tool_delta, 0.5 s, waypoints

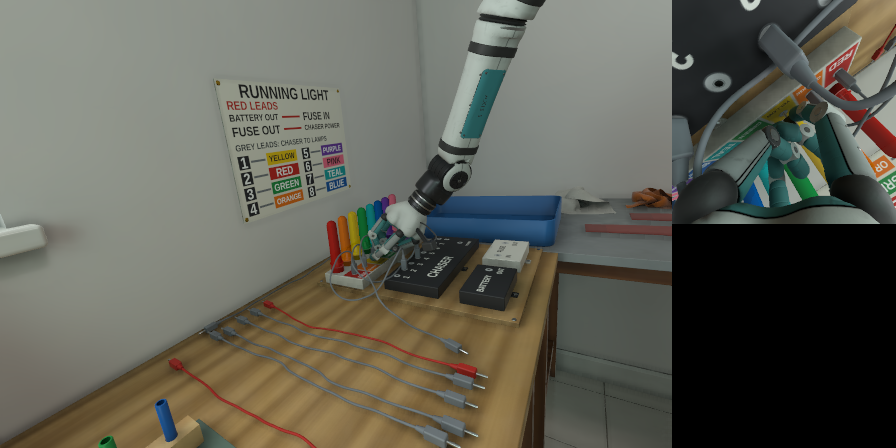R 64 271 735, -66 72 20, -60 -67 43, 18, tips 0 29 99, 18 -1 146, 6 -9 116, -5 -10 115, -5 1 138. Base. Camera 319, -3 24 97, 99 13 0

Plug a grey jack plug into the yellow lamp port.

R499498504500500500501t500499501i491498497m489498490r511499490l507499496 B500500500
